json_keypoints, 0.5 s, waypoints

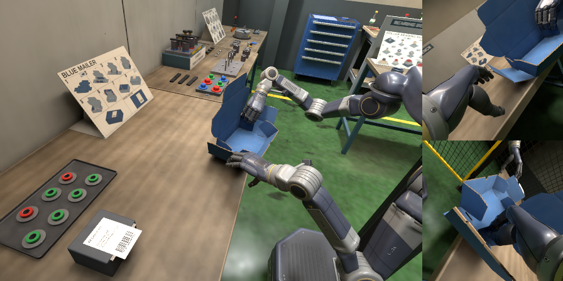R 528 -267 899, 25 12 -96, 3 99 13, 0, tips 15 41 124, 19 54 126, 4 53 124, -13 51 121, -28 50 109. L 528 108 931, 38 -27 -88, -72 51 -47, 80, tips 15 1 124, 21 -94 125, 4 -94 125, -13 -94 121, -27 -94 107. Base. Camera 549 683 1481, 13 -78 -61, -97 -22 8
{"right": {"points": [498.3, -281.3, 1014.0, 527.6, -277.2, 897.3, 528.2, -257.4, 899.8], "thumb": [15.0, 41.5, 123.7], "index": [19.5, 54.1, 125.7], "middle": [4.3, 52.7, 124.5], "ring": [-12.7, 50.6, 120.5], "little": [-28.1, 49.6, 108.5]}, "left": {"points": [482.4, 140.8, 1036.7, 491.7, 133.7, 907.3, 564.2, 83.0, 953.9], "thumb": [15.1, 0.9, 124.3], "index": [21.1, -94.0, 125.1], "middle": [4.1, -94.1, 125.0], "ring": [-12.7, -94.5, 121.2], "little": [-27.3, -94.2, 107.3]}, "base": [0.0, 0.0, 0.000]}

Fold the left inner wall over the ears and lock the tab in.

{"right": {"points": [498.9, -281.9, 1011.7, 527.6, -277.8, 894.8, 528.3, -257.9, 897.4], "thumb": [18.4, 64.6, 113.5], "index": [19.1, 32.5, 115.1], "middle": [4.9, 47.3, 121.8], "ring": [-12.2, 48.4, 119.5], "little": [-27.0, 48.8, 107.8]}, "left": {"points": [473.3, 104.9, 1028.0, 483.6, 97.3, 898.6, 555.7, 46.8, 945.9], "thumb": [15.1, 0.9, 124.4], "index": [21.1, -94.2, 125.0], "middle": [4.1, -94.3, 125.0], "ring": [-12.7, -94.7, 121.2], "little": [-27.5, -95.5, 106.8]}, "base": [0.1, 0.2, 0.000]}
